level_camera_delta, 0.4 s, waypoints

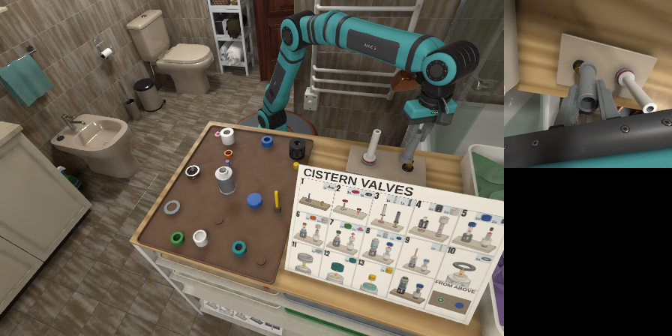R 410 574 583, 0 100 0, -100 0 -9, 25. Base. Camera 737, -8 74 66, 99 11 0

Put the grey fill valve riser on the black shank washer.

R523504504501494499489 B500500500
